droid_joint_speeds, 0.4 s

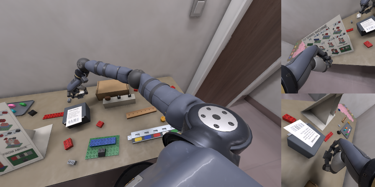R joints 78 14 -69 48 95 -68 -48, 679 -38 95, 1 0 -100, 27 96 0, 16, tips 17 25 107, 17 67 108, 6 45 63, -10 42 57, -22 42 51. L joints 130 93 -100 132 85 -85 40, 397 360 265, 0 0 -100, -100 0 0, 0, tips 15 -41 124, 23 -50 125, 6 -49 125, -10 -41 60, -22 -40 55. Torso joints 576. Base. Head -42 46. Camera 110 -54 549, 52 -47 -72, -67 -74 0

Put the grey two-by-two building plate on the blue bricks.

[-0.02, -0.01, 0.05, 0.47, 0.09, -0.28, -0.14, 0.99, 0.000, 0.000, 0.000, 0.000, 0.000, 0.000, 0.000, 0.000, 0.000, 0.000, 0.000, 0.000, 0.000, 0.000, 0.000, 0.00, 0.00, 0.00, 0.00, 0.00, 0.00, 0.00, 1.00, 0.000, 0.000, 0.000, 0.000, 0.000, 0.000, 0.000, 0.000, 0.000, 0.000, 0.000, 0.000, 0.000, 0.000, 0.000, 0.001, 0.000, 0.000, 0.000, 0.00, 0.00]
